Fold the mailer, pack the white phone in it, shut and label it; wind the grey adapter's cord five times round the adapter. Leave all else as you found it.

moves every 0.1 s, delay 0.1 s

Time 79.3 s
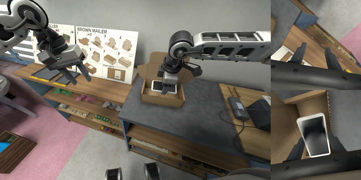C546 R535585331503598520480520404062e601525296 L447567321517599502402517488050e390538273

R502541507492500501500
R501531503493500502500
R500525500494500502500
R500522499494500501500
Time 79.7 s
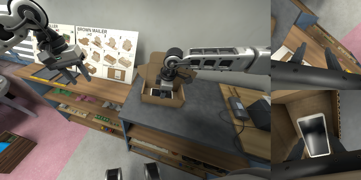C546 R536602333501600507480507402062e599534298 L447567321517599502402517487050e389538273

R500513499
R500504500499500500512
hold
hold
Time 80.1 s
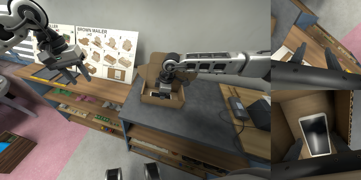C546 R536606333501600503480504402074e598535299 L447567321517599502402517487050e390538273

hold
R500497500501500500500
R500479500506500499500e504487497 Le500500500
R500459499511500498477e508479494
R502452495511500498500e511478491
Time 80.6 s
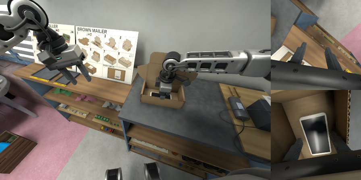C546 R536599333502600510480510403073e600530297 L447567321517599502402517487050e389538273

R508457492508500499500e515482487
R522468489503500503500e527489475
R535477486498500506500
R543482484496499508500
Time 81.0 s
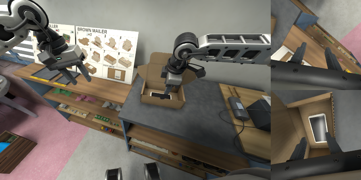C546 R543583329500598519480518404051e611525287 L447567321517599502402517487050e390538273

R545484484496499509500
R545484488496499508500
R545484493496499508500
R544484501496499508500
